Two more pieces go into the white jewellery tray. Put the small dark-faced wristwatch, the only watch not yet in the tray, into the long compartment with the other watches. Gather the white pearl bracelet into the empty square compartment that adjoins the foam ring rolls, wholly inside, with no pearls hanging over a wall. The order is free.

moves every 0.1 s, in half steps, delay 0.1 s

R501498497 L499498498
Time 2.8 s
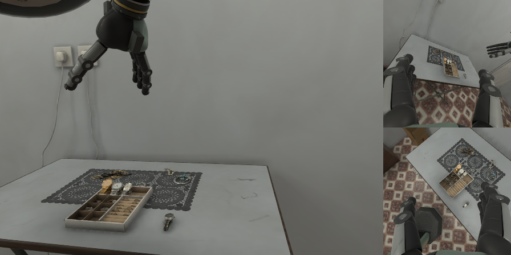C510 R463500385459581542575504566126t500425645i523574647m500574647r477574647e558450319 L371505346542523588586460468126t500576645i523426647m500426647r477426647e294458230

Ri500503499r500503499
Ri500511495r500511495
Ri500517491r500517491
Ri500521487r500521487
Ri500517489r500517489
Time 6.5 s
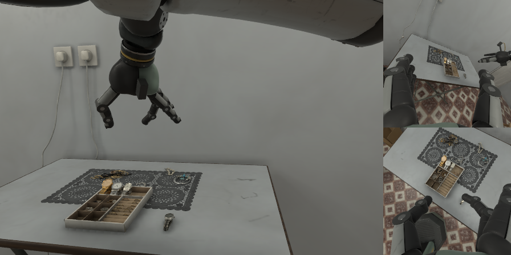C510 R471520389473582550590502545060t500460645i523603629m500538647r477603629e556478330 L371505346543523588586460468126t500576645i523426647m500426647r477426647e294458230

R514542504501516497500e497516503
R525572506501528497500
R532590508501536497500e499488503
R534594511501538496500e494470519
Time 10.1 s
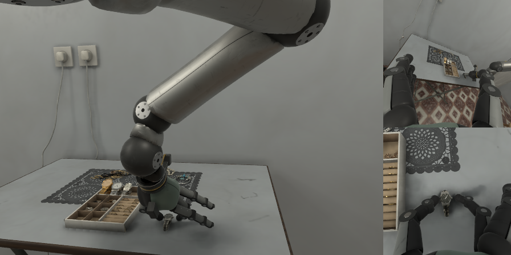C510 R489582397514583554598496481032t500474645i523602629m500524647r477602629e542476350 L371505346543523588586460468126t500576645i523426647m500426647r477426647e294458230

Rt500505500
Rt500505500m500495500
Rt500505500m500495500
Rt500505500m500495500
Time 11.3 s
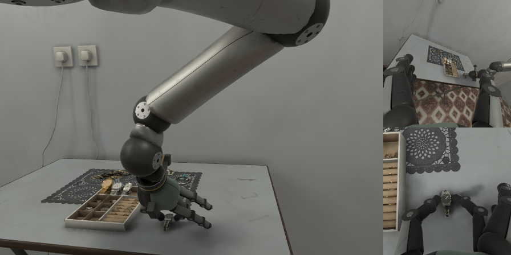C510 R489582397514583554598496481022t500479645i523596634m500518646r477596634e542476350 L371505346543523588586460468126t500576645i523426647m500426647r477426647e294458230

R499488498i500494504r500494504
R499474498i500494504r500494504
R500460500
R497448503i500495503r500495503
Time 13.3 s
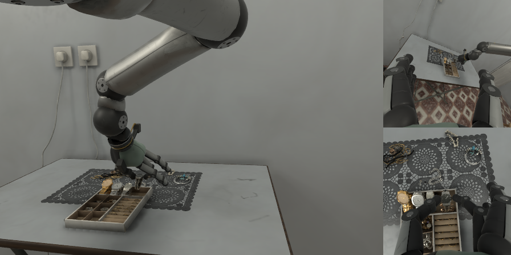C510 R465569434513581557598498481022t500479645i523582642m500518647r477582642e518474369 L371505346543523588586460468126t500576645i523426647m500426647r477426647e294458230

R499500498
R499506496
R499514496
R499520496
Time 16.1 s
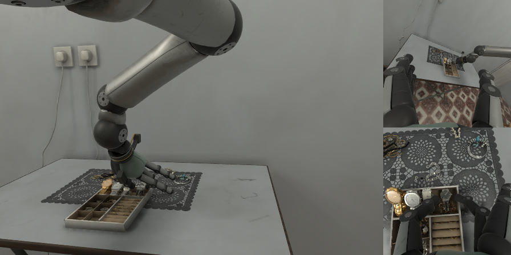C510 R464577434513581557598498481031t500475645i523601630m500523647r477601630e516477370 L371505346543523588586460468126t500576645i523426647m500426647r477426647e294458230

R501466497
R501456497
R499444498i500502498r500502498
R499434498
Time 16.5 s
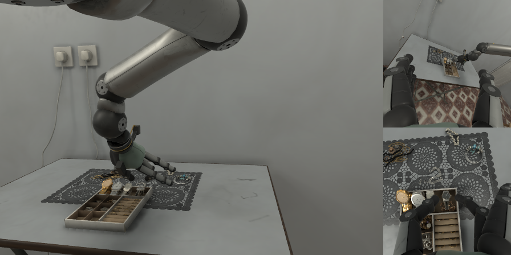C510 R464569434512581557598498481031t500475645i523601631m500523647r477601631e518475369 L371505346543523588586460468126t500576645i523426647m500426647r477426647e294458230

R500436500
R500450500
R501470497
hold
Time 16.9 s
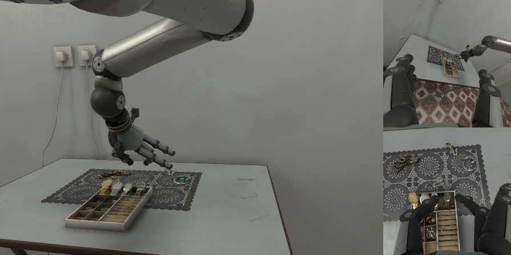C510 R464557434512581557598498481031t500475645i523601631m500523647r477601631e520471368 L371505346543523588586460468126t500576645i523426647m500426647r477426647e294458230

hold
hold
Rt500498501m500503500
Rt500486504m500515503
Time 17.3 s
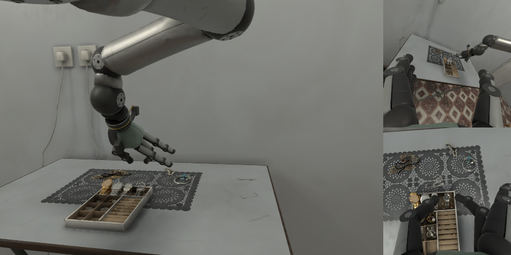C510 R464557434513581557598498481031t500475645i523601631m500523647r477601631e520471368 L371506346543523588586460468126t500576645i523426647m500426647r477426647e294458230

Rt500471505m500532504
Rt500458501m500543500
Rt500462497m500536496
Rm500523495
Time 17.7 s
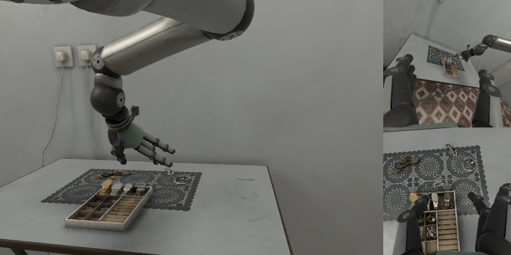C510 R464557434513581557598498481095t500445650i523601631m500558651r477601631e520471368 L371505346543523588586460468126t500576645i523426647m500426647r477426647e294458230

Rt500486496m500510497
Rt500491497
hold
R500498500t500499499i500502498m500498500r500502498
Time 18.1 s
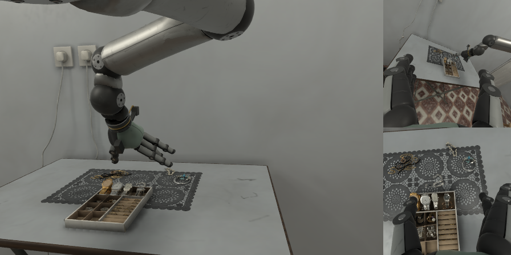C510 R464557434513581557598498481126t500426646i523601631m500573647r477601631e520471368 L371505346543523588586460468126t500576645i523426647m500426647r477426647e294458230

R506502511t500505500m500495500
R513506523501500497500t500509500m500492500
R520514539502500493500t500510500m500490500
R526518554502498493500t500510500m500489500
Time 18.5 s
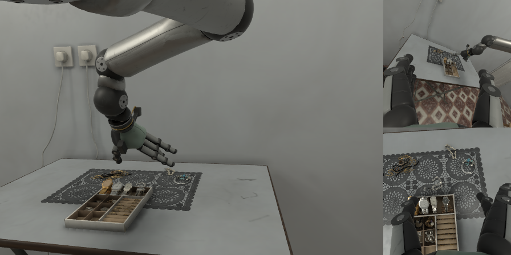C510 R466558437514581557598497481118t500431646i523600631m500567647r477600631e520471368 L371505346543523588586460468126t500576645i523426647m500426647r477426647e294458230

R533524569501498491500t500508500m500489500
R538526576501500491500t500507500m500489500e465506515
R539528580503500490500t500506499m500489499
R538526582503498490500t500506499m500489499
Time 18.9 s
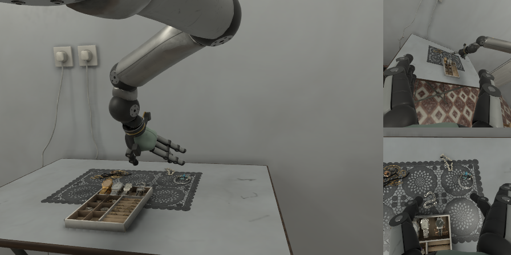C510 R473564453519579558598490481095t500441646i523600631m500553647r477600631e515473370 L371506346542523588586460468126t500576645i523426647m500426647r477426647e294458230

R540530583502498489500t500507499m500496500
R540528581502500489500t500508500m500495500
R536526576503500490500t500509500m500497499
R532524571503500490500t500505499m500498500
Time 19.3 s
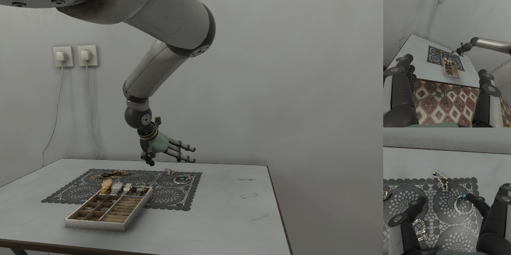C510 R482571472525577559597483482080t500448645i523600631m500546646r477600631e504477374 L371505346542523588586460468126t500576645i523426647m500426647r477426647e294458230

R526518556502500493500t500501500i500501499m500492500r500501499
R519512540502500495500t500498500i500502498m500499500r500502498
R513506523t500501500m500500499
R506500511501498497500t500503500m500502500
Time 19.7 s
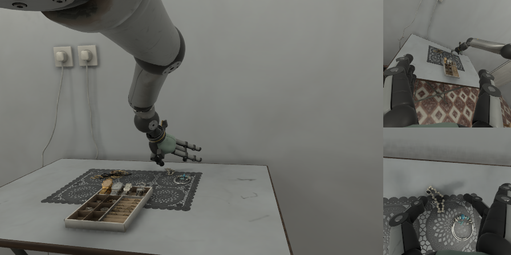C510 R487575483529575560596478482073t500450645i523600632m500541646r477600632e490485377 L371506346542523588586460468126t500576645i523426647m500426647r477426647e294458230

R503496503t500504500i500502498m500496499r500502498
Rt500501500i500503497m500501500r500503497
Rm500501500
Rt500504500i500502498m500496500r500502498
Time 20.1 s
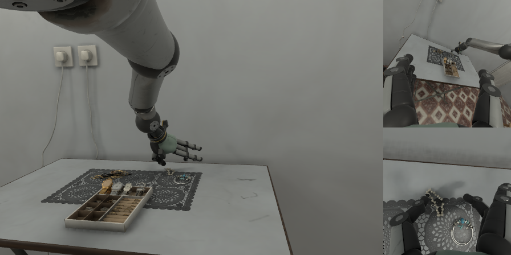C510 R488575485529575560596477482070t500453645i523599632m500541645r477599632e488487377 L371505346542523588586460468126t500576645i523426647m500426647r477426647e294458229

Rt500501500i500503497m500501500r500503497
Rt500502500m500498500
R501498496t500501499i500503498m500503500r500503498
R502498495
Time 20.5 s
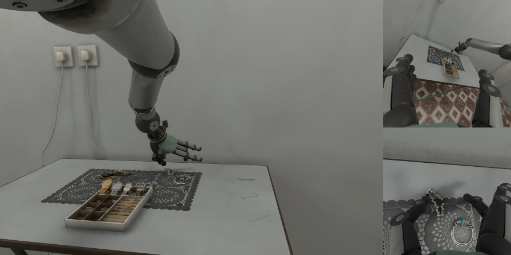C510 R488575485529575560596477482068t500454645i523598633m500540646r477598633e488487377 L371505346542523588586460468126t500576645i523426647m500426647r477426647e294458229

Ri500504496r500504496
hold
Ri500502498
hold
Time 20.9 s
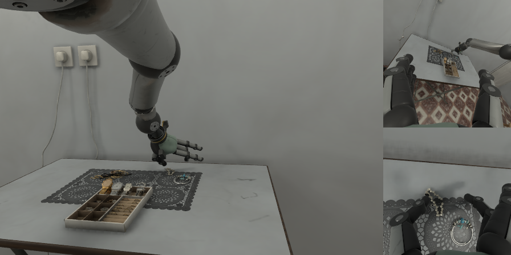C510 R488575484529575560596477482069t500455644i523602630m500542645r477602630e488487377 L371505346543523588586460468126t500576645i523426647m500426647r477426647e294458230

R507496495
R521498494
R531502493
R531512491
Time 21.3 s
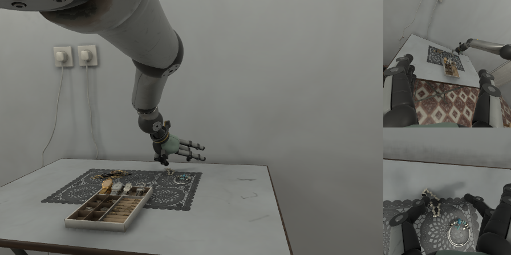C510 R491575484529575560596477482069t500455644i523603629m500542645r477602629e490486377 L371506346543523588586460468126t500576645i523426647m500426647r477426647e294458230

R523518492
R509520495
R499514485
R494506466498502501500
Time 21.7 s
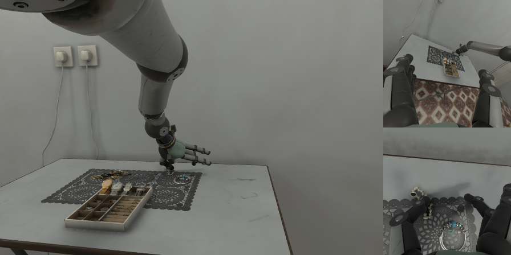C510 R495580483529575560596477482069t500455644i523603629m500542645r477603629e491488376 L371505346542523588586460468126t500576645i523426647m500426647r477426647e294458230

R492498454
R490498448498500501500
R488498449498500501500
R485498452
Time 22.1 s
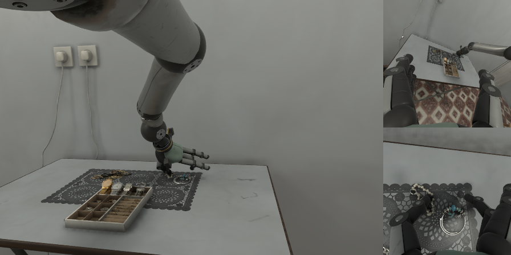C510 R493580474529576559596478482069t500456644i523603629m500542645r477603629e500484375 L371505345543523588586460468126t500576645i523426647m500426647r477426647e294458230

R485498452496500499500
R489498451
R493498450496502501500
R499498449494502502500
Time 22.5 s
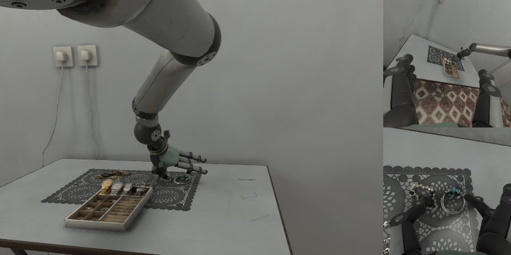C510 R490580464529577557596477482069t500456644i523603629m500542645r477603629e507481373 L371506346543523588586460468126t500576645i523426647m500426647r477426647e294458230

R505498447
R508498450496500499500
R512498451494502500500
R515498452
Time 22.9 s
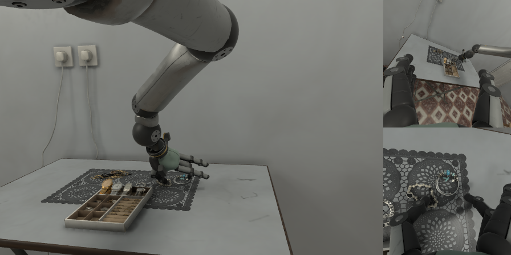C510 R491580453529579554596477482069t500456644i523603629m500542645r477603629e514479370 L371505346543523588586460468126t500576645i523426647m500426647r477426647e294458230

R515498452496502501500
R511498454496500501500t500499499
R507498455496500499500
R506498457496502499500
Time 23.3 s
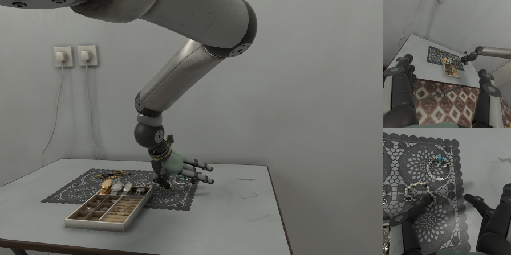C510 R494580443528581552596478482069t500455644i523603629m500542645r477603629e521478367 L371505346543523588586460468126t500576645i523426647m500426647r477426647e294458230

R502498459
R502498457496500501500
R501490461496500501500t500500501
R503476471
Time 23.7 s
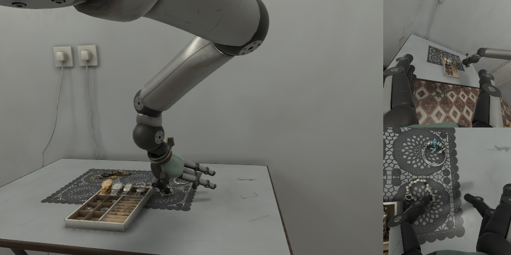C510 R495580435528582549596478482070t500455643i523603629m500542645r477603629e525478364 L371506346543523588586460468126t500576645i523426647m500426647r477426647e294458230

R496468489494500502500
R488470508486500507500e488482508
R482476526477500513500
R476486534472498516500
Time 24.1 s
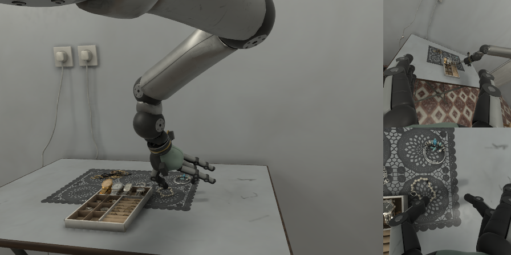C510 R493575434525587543597480484070t500455644i523603629m500542645r477603629e527475363 L371505345543523588586461468126t500576645i523426647m500426647r477426647e294458230

R474494535469498520500
R476496534469498520500
R477496531472498516500
R480496526477498513500
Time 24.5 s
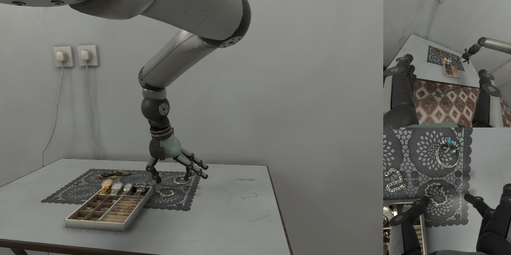C510 R488574441512597522599490489070t500455644i523603629m500542645r477603629e519474368 L371506346543523588586460468126t500576645i523426647m500426647r477426647e294458230

R485494518483500510500
R491494510490500508500
R495496504495500504500
R498498501
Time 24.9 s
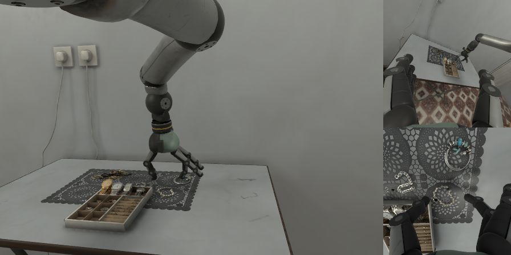C510 R484574445505599511599496490070t500455644i523603629m500542645r477603629e508475373 L371506346543523588586460468126t500576645i523426647m500426647r477426647e294458230

R500498500498500501500
hold
hold
hold
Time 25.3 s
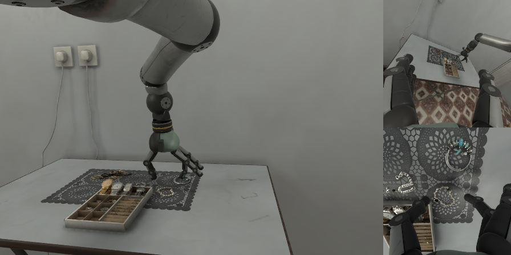C510 R484574445504599510599497490070t500455644i523603629m500542645r477603629e506475374 L371505346542523588586460468126t500576645i523426647m500426647r477426647e294458230

R499500496500502500500t500502498m500499498
R497504497500506500500t500505493m500495493
R496508499498512501500t500509489m500492489
R496512499496518501500t500510487m500491488
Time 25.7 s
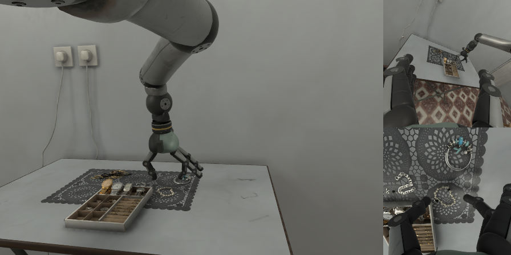C510 R484575445504599509599497487063t500458641i523603629m500539641r477603629e506475374 L371505346543523588586460468126t500576645i523426647m500426647r477426647e294458230

R496518499494522500500t500507496i500499501m500498501r500499501
R496522499494524500500t500496503i500500501m500501499r500500501
R496522501496522501500t500497501m500499496
R496520501496516501500t500499498
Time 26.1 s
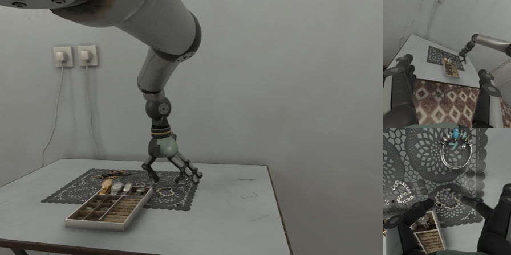C510 R483580446505600504596496471052t500465635i523603629m500534636r477603629e498479376 L371506346542523588586460468126t500576645i523426647m500426647r477426647e294458230

R497518499498510501500t500503494m500497496
R499516496t500502499m500499500
R501514497t500503499i500499501m500495499r500499501
R501512497t500501498i500502498m500500499r500502498
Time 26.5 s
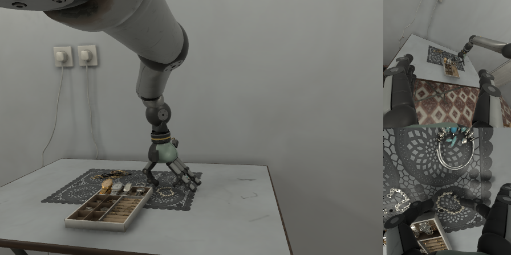C510 R482584446504600502594497465047t500466631i523601631m500531631r477601631e492483377 L371506346543523588586460468126t500576645i523426647m500426647r477426647e294458230

R501510496t500501500i500501499m500498499r500502498
R499506496t500500499i500502498m500502500
R499502496t500500499r500503497
Ri500503497
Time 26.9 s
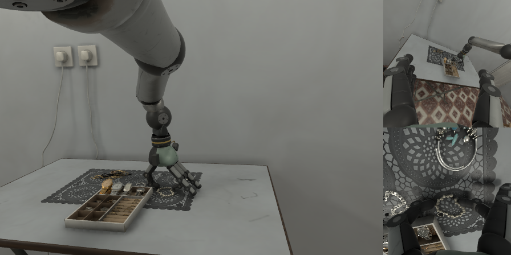C510 R483587446504600502594497465045t500467630i523600631m500530630r477600632e490485377 L371505346542523588586460468126t500576645i523426647m500426647r477426647e294458230

hold
hold
Rt500502500i500502498m500497500r500502498
Rt500503500m500495500
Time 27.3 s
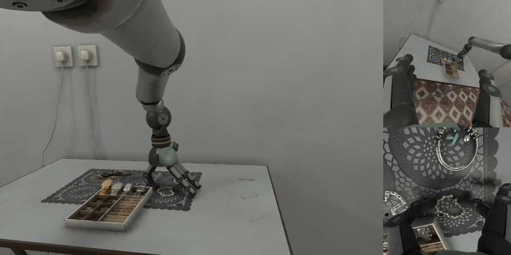C510 R483587446504600502594497465046t500467629i523600631m500531630r477600631e490485377 L371505346543523588586460468126t500576645i523426647m500426647r477426647e294458230

Rt500506500
Rt500506500m500495500r500503497
Rt500505500m500495500
Rt500504500m500495500
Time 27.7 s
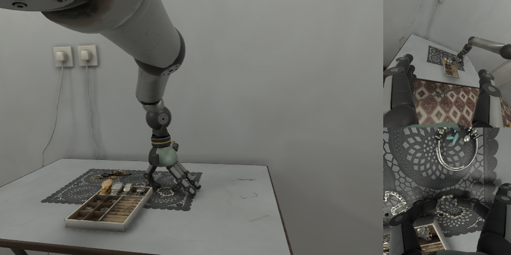C510 R483587446504600502594497465035t500472629i523600632m500525630r477599632e490485377 L371505346543523588586460468126t500576645i523426647m500426647r477426647e294458230

Rt500503500m500495500
Rt500503500m500495500
Rt500503500m500495500
Rt500504499m500495500
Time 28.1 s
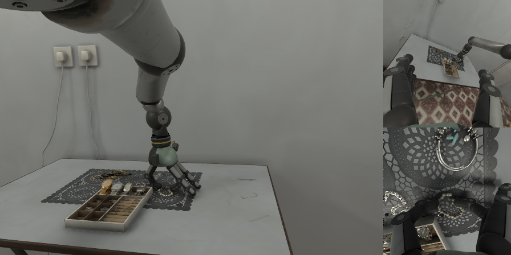C510 R483587446504600502594497465026t500475629i523600632m500519630r477599632e490485377 L371505346543523588586460468126t500576645i523426647m500426647r477426647e294458230

Rm500495500
Rt500504499m500495500
Rt500504500m500495500
Rt500504500m500495500
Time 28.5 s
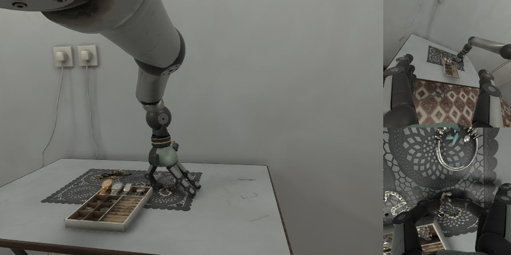C510 R483587446504600502594497465017t500479629i523600632m500514630r477599632e490485377 L371505346543523588586460468126t500576645i523426647m500426647r477426647e294458230

Rt500504500m500495500
Rt500504500m500495500
Rt500505500m500495500
Rt500502500m500498500
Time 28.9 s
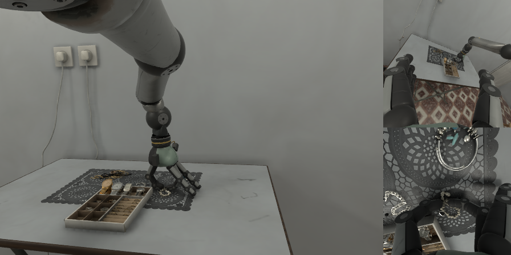C510 R483587446504600502594497465008t500483629i523600632m500509631r477599632e490485377 L371505346543523588586460468126t500576645i523426647m500426647r477426647e294458230

Rt500501499i500502498m500498498r500503498
Rt500502498i500499501m500495496r500499500
Ri500496503r500496503
Rt500504498i500495504m500494497r500494505
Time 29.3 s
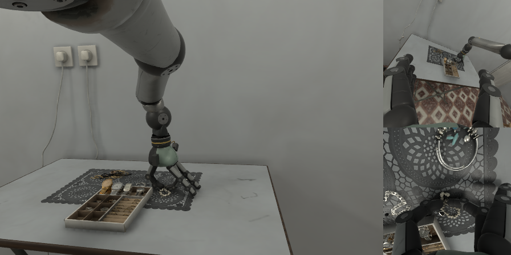C510 R483587446504600502594497465007t500484629i523598633m500508631r477599632e490485377 L371505346543523588586460468126t500576645i523426647m500426647r477426647e294458230

Ri500495504r500494505
Ri500494504r500493505
Ri500496503r500496503
R501492496r500496502
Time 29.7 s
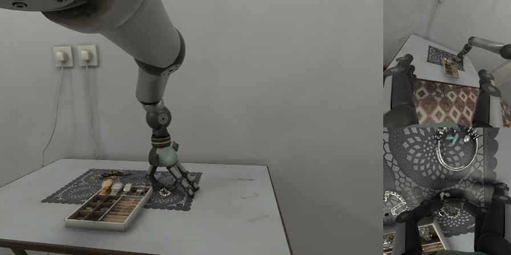C510 R483587446504600502594497465006t500484629i523592638m500508631r477593637e490485377 L371505346543523588586460468126t500576645i523426647m500426647r477426647e294458230

R499486496i500497502r500496503
R501474497i500499501m500493496
R501462496r500496502
R501452496i500499500r500501500
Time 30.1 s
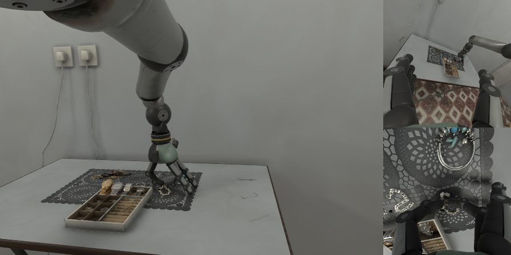C510 R483583446504600502594497465006t500484629i523590639m500508631r477590640e492484377 L371506346543523588586460468126t500576645i523426647m500426647r477426647e294458230

R501442496i500501499
R501438496i500501499r500499501
R499438496i500497501r500498501
R499448496
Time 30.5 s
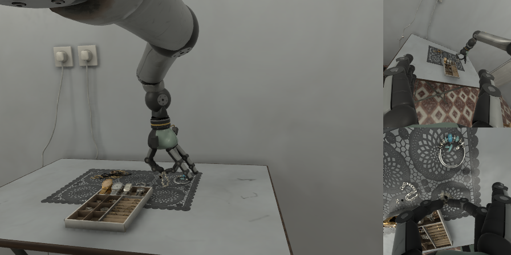C510 R483571446504600502594497465006t500484629i523590639m500508631r477589640e497477376 L371505346543523588586460468126t500576645i523426647m500426647r477426647e294458230

R501460496i500495503r500500499
R501476496i500495503r500499500
R499488496r500497501
Rr500495502
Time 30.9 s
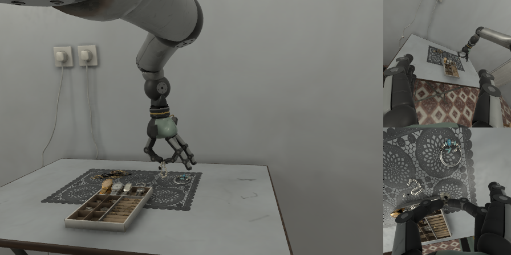C510 R483564446504600502594497465006t500484629i523584642m500508631r477586641e499472376 L371505346543523588586460468126t500576645i523426647m500426647r477426647e294458230

hold
hold
R492494488502496499500
R481490477502490499500e520482497
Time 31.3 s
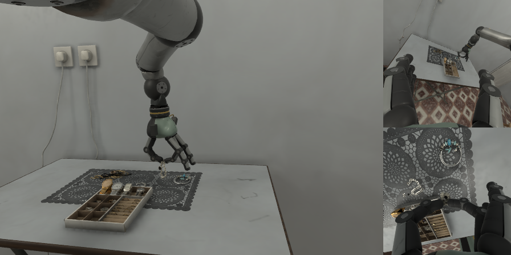C510 R482564446505600502594497465006t500484629i523582643m500508631r477582643e499472376 L371506346543523588586460468126t500576645i523426647m500426647r477426647e294458230

R470484464504482499500e535476492
R460480453506476498500e542480487
R452478443508470497500e545486484
R444478437510466499500e539490484
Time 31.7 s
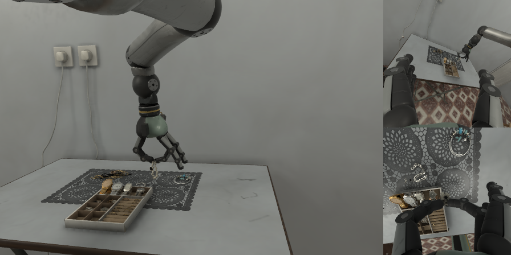C510 R475561438505600507598496480006t500484629i523582643m500508631r477582643e507468374 L371505346543523588586460468126t500576645i523426647m500426647r477426647e294458230

R440482434510464499500e531492487
R440488432509464497500e514494493
R438498433508464497500e509494495
R440506434508462497500
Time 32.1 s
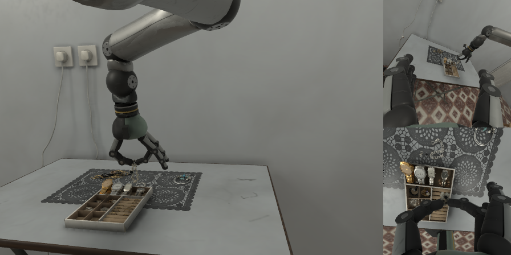C510 R463558424505599516600494506006t500484629i523582643m500508631r477582643e515466370 L371506346543523588586460468126t500576645i523426647m500426647r477426647e294458230

R442514434508462497500
R443522435510464499500
R446526439508468499500
R450526443508470497500
